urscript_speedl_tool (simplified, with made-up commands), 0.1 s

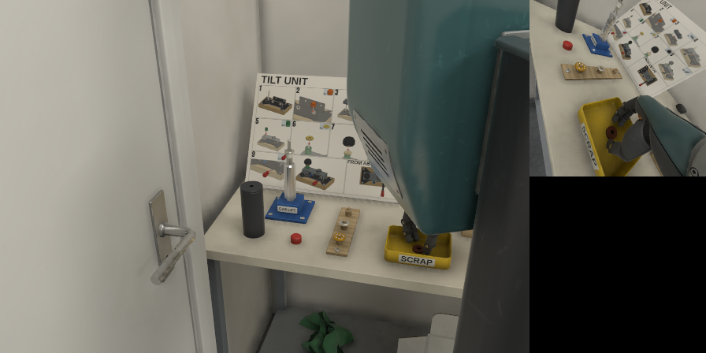R 296 641 925, -1 100 3, -36 -3 93, 32, tips 15 22 125, 24 69 126, 6 70 126, -10 40 61, -22 41 55. Base. Camera 666, -2 46 89, 100 4 0

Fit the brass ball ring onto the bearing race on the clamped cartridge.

speedl(in_tool([0.001, 0.005, -0.085, 0.00, 0.00, 0.00]), a=5)
rq_move(160)
set_thumb([0.000, 0.000, 0.000])
set_index([0.000, 0.000, 0.000])
set_middle([0.000, 0.000, 0.000])
set_ring([0.000, 0.000, 0.000])
set_little([0.000, 0.000, 0.000])
set_base([0.000, 0.000, 0.00])
